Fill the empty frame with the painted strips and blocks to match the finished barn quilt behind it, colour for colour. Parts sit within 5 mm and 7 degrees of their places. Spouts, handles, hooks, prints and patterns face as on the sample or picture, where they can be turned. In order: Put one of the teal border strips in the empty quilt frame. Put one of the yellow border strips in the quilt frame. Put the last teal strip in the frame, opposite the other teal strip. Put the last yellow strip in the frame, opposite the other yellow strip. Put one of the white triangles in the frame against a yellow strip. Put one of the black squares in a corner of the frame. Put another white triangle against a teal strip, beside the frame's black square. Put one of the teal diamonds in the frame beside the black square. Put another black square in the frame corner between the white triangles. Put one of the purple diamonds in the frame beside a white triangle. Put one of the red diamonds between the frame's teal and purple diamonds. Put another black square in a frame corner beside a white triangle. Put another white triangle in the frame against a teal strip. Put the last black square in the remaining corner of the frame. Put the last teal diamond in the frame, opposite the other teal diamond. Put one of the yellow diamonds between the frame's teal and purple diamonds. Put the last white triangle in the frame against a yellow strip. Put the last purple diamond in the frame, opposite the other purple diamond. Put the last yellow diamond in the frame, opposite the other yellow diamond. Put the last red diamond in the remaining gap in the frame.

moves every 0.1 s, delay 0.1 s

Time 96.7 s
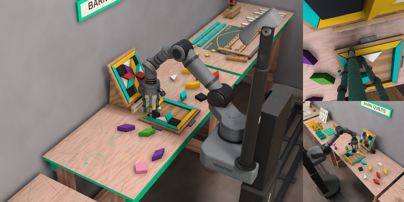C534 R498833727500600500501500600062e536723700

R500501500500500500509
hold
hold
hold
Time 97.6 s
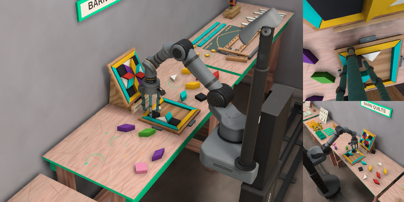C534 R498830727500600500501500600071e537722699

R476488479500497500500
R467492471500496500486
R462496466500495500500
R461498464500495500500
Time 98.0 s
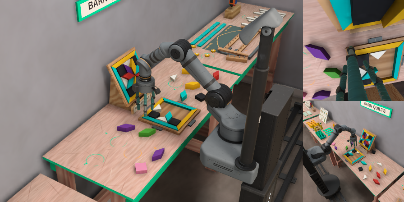C534 R489825718500600500498500600071e532720693

R462500465500496500500
R464502467500496500500
R470504473500496500500
R477506480500497500500
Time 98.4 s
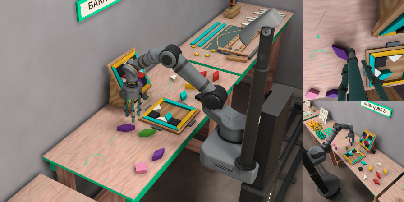C534 R472825703500600500491500600057e520724684

R485506488
R493506493
hold
R500501499
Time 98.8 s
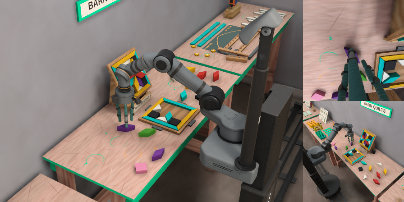C534 R465827697501600500488500599057e515727680

hold
hold
R500504502e502505503
R500509502
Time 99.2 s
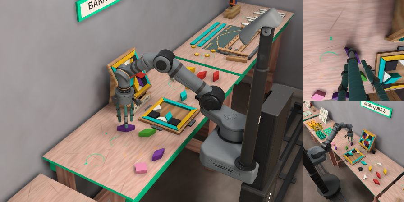C534 R465828697500600500488500599057e515727680

R500512502
R499512500499499501483
R499508500
R500503500500500500500
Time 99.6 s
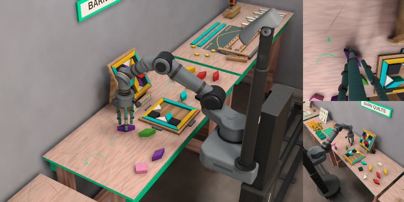C534 R465832698500600499488500599053e514730681

R500501500
hold
hold
R500496500500500500494
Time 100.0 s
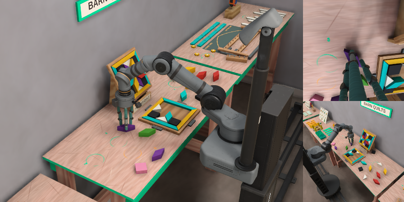C534 R465833698500600500488500599044e514731682

R500489500
R500479500
R500472500
R503473502
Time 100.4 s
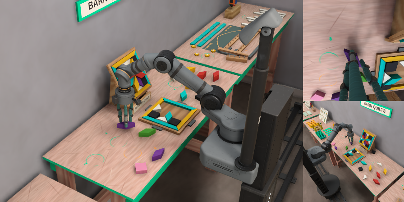C534 R465826698500600500488500599044e515728681

R508478506500501500500
R518484514500503500500
R528489522500505500500
R536494527499506500500
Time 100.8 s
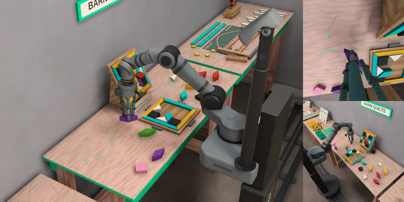C534 R470818702499600500491500600044e520722681

R540497529499506499500
R541499530500506499500
R541500531500506499500
R541500531500506499500
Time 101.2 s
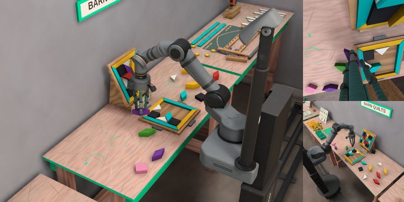C534 R487816714499600500500500600044e532717688

R541501531500507500500
R539502528500506500500
R535504526500505499500
R528507521501505499500
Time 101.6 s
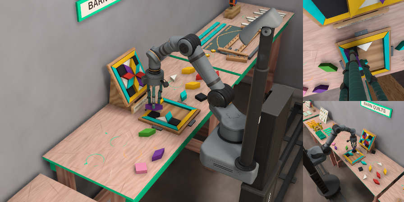C534 R504817727499600499509501600044e544714695

R521510516
R512509509500502500500
R506507504
R501504501
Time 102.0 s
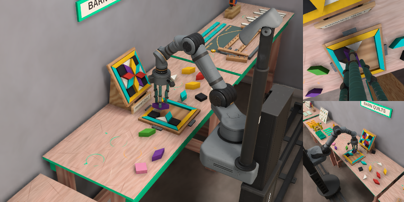C534 R512821733500600499513501599044e549714700

hold
R500500499
hold
hold
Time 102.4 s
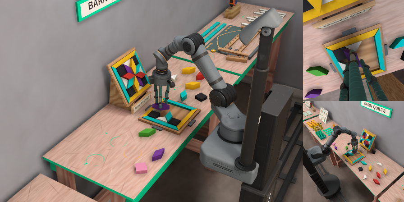C534 R512822733500600500513500599044e549715700

R500502500
R500504500
R500506500
R500505500
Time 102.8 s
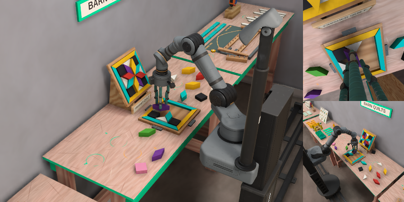C534 R512823733500600500513500599044e549715701

R500505499
R500505499
R500505500
R500505500
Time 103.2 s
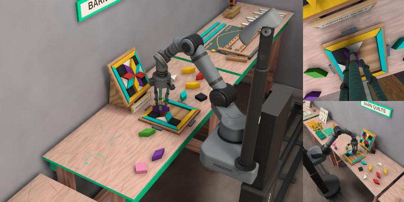C534 R512825732500600500513500599044e548716701

R501505500
R501505500
R500505500
R499505500
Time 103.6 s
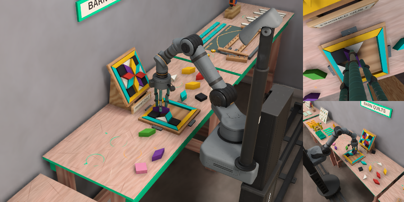C534 R513827732500600500513500599044e547717702

R499505500
R499505500
R499505500
R499505500501501500500
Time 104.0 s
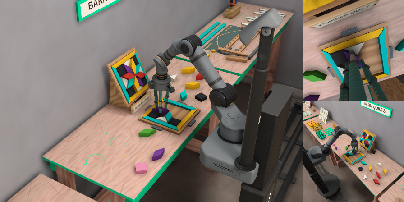C534 R512830733500600500513500599044e546718703

hold
R500501500500500500500
R500500500
hold
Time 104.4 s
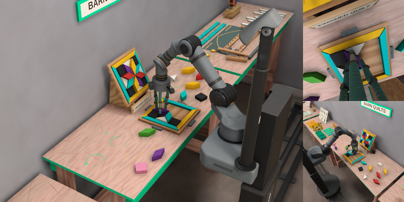C534 R512830732500600500514500599044e546719703

hold
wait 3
R500500501500500500510
R500500501500500500509
hold
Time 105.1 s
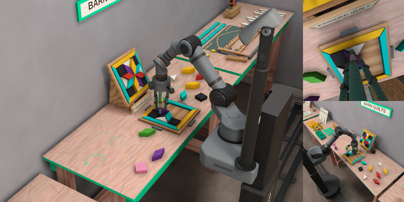C534 R512830733500600500514500599045e546719703

hold
hold
hold
R500496500
R500491500
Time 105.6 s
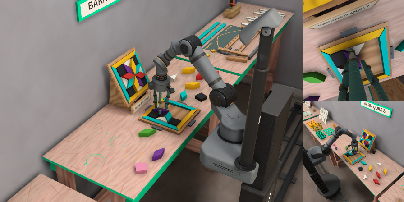C534 R512830733500600500514500599053e546719703

R500485499
R500482499
R500485500
R500491500
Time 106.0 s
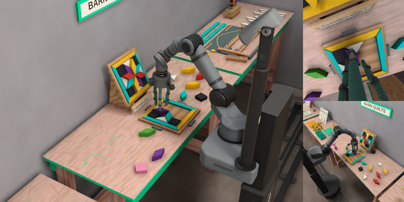C534 R512824732500600500514500599053e548716701

R500496500
hold
R500500500
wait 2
B500495500
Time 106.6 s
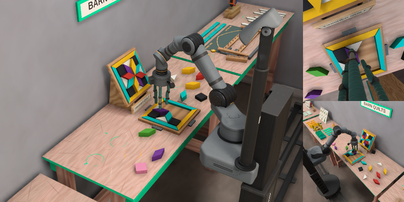C534 R512822732500600500514500599053e548715700

B500487500
B500477500
B500468500
B500459500
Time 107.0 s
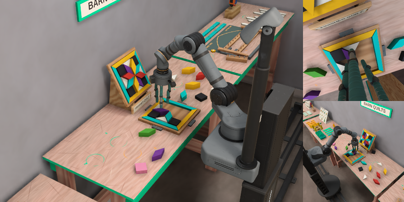C534 R515822736500600500514500599053e551715704

B500452500
B501446499
B501441499
B500436500
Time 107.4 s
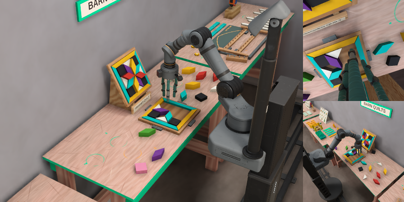C534 R525822754500600500514500599053e561715722

B500432500
B501430500
R500500501 B501430499
B500431499
